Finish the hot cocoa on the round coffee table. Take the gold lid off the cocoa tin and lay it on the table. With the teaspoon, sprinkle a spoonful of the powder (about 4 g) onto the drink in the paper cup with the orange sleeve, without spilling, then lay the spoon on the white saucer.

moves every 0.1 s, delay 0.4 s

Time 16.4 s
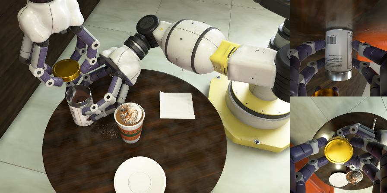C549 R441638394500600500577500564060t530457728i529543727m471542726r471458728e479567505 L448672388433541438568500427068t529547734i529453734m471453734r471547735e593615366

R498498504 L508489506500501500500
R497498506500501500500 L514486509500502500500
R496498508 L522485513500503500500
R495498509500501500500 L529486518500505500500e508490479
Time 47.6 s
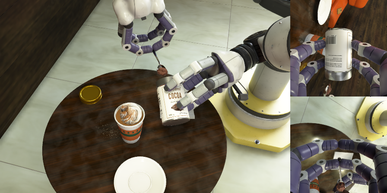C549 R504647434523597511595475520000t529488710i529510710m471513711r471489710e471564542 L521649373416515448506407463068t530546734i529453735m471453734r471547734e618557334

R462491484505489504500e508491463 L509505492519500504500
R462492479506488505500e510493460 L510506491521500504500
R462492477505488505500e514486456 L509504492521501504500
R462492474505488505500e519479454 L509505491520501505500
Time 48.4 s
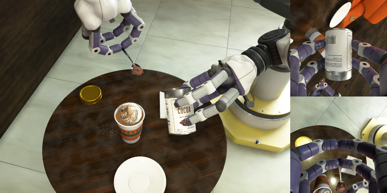C549 R475639426515595527587474542000t529488710i529510710m471513711r471489710e476560520 L526652368416530455514432428068t530546734i529453735m471453734r471547734e638565314

R473501466503488508500e525504450 L510507491521501504500
R477500465503488507500 L509505490520501505500
R481500467503489507500i500498499 L510504492519501505500
R485505468503489507500 L508506493516501504500e539515487
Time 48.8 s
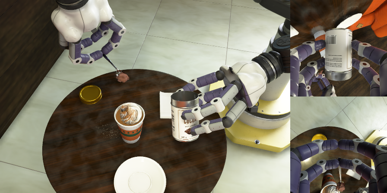C549 R460636415506593535580474554000t529488710i529510710m471513711r471489710e485555499 L530655365414537464519458411068t530546734i529453735m471453734r471547734e654572302

R491506470502490507500 L506504494512501503500e532511490
R497504476501492507500 L504500498507501502500e521507494
R499503481501494506500 L503500499
R499504489501496504500
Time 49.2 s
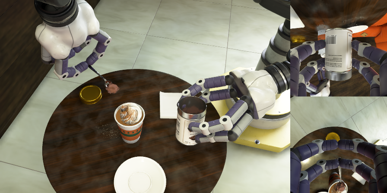C549 R450636401496592539572475565000t529488710i529510710m471513711r471489710e497560478 L534658362412540475521487403068t530546734i529453735m471453734r471547734e673581294

R499503495
Ri500499499 L500500500500501500500
hold
L500500500
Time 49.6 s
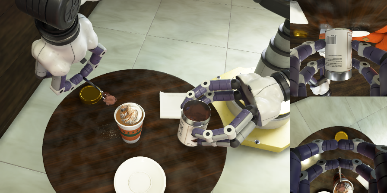C549 R447638391487590541566477571000t529488710i529510710m471513711r471489710e507565464 L536659360411540481521500402068t530546735i529453735m471453734r471547734e682584291

R500501499
hold
hold
hold
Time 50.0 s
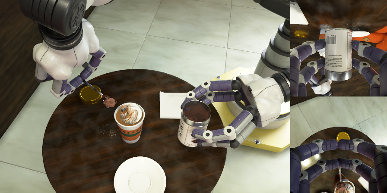C549 R447638390485590541565478572000t529488710i529510710m471513711r471489710e508566463 L536659360411541481520500402068t530546735i529453735m471453734r471547734e683584291

R500499500500499500500 L500500500
R500499497500498501500
R501498494501496503500
R502497489503492506500
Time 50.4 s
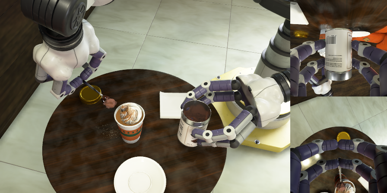C549 R447638390485590541565478572000t529488710i529510710m471513711r471489710e508566463 L536659360411541481520500402068t530546735i529453735m471453734r471547734e683584291

R502496485504489508500
R502496483505488510500
R502496483505487510500
R504495483504487510500
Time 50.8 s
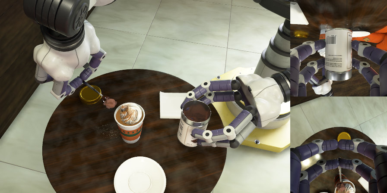C549 R447638389482589541564479574000t529488710i529510710m471513711r471489710e508565463 L536659360411541481520500402068t530546735i529453735m471453734r471547734e683584291

R504494485503488510500e506484500
R506493487502490510500
R508493489502491510500
R508492490502491510500i500498499
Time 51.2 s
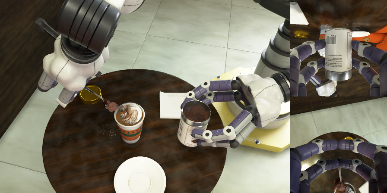C549 R447636382464583542553481583000t529488710i529510710m471513711r471489710e513564459 L536659360411541481520500402068t530546735i529453735m471453734r471547734e682584291

R508492490502491509500
R508493490502492509500
R509493492501493509500i500497499
R510493493501493508500
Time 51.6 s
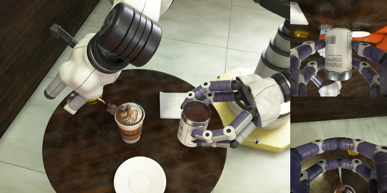C549 R448633376445574539542484589000t529488710i529510710m471513711r471489710e516557459 L536659360410541482520500402068t530546735i529453735m471453734r471547734e683584291

R510492494501494508500
R509494495501495508500i500498499e508488500
R510494495500495508500e508487500
R511493495500494508500e507487501
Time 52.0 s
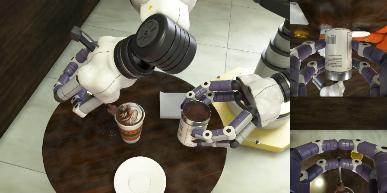C549 R451630372431564533533487594000t529488710i529510710m471513711r471489710e518552459 L536659360410541482520500402068t530546735i529453735m471453734r471547734e683584291

R511494496500494507500
R512495496500494508500
R512495497500494509500
R513495497500494509500
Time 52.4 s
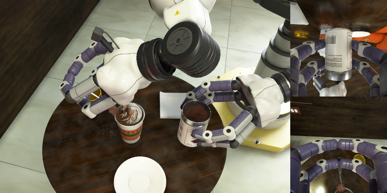C549 R455626369420554527526490596000t529488710i529510710m471513711r471489710e520547460 L536659360410541482520500402068t530546735i529453735m471453734r471547734e683584291

R513495498499494509500i500499499
R514495499499493509500
R514495500499493510500
R515496500499493510500
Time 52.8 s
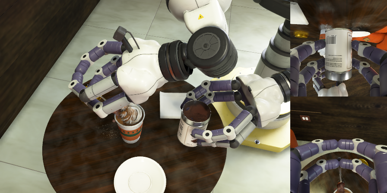C549 R459623367412543519517493598000t529488710i529510710m471513711r471489710e523542460 L536659360410541482520500402068t530546735i529453735m471453734r471547734e683584291

R515497500499493510500e504497499
R512497500499494508500e498502500
R508497500499496505500e495504501 L500500500500499500500
R503494500500499503500e498501501
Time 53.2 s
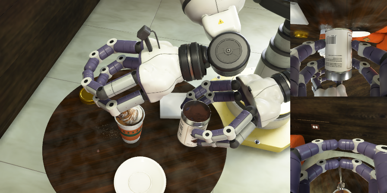C549 R465620366405530508507497600000t529488710i529510710m471513711r471489710e526537461 L536659360410540482520500402068t530546735i529453735m471453734r471547734e683584291

R501490500
R500483500 L500499500
R499479500
R499484500
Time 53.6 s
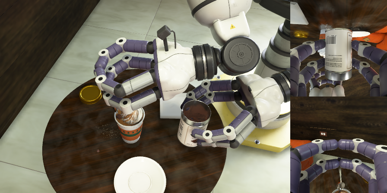C549 R470619366402518497497500600000t529488710i529510710m471513711r471489710e526536461 L536659360411541481520500402068t530546735i529453735m471453734r471547734e682584291

R500491500
hold
hold
hold
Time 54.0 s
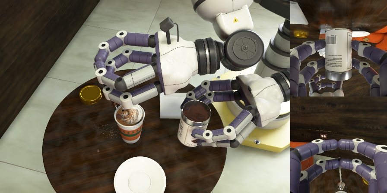C549 R470612366402517498498499600000t529488710i529510710m471513711r471489710e526533463 L536659360411540481521500402068t530546735i529453735m471453734r471547734e682584291

R501500501499502497500
R502500501498503493500
R503501502497506486500
R504502503497508479500
